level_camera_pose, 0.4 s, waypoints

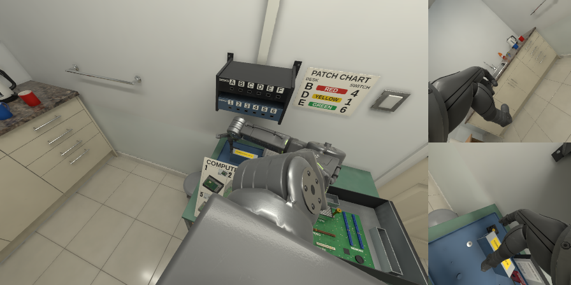R 88 592 558, 4 100 -9, 0 9 100, 81, tips 13 -11 103, 20 88 105, 5 89 105, -8 34 56, -18 32 50. L -563 394 -105, -40 91 14, 71 40 -58, 28, tips 13 -11 91, 13 -67 92, 5 -36 62, -8 -34 55, -18 -33 50. Base. Head -60 46. Camera 771, 0 72 70, 100 0 0
R522648389504600491500509600081t500500500i500500500m500500500r500500500l500500500 L359599224460591514571540442028t500500500i500500500m500500500r500500500l500500500 B500500500 E500500

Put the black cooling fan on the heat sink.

R522648389503600491500509600081i500502500 L360598224460591514571540442029t499501500 B550508525
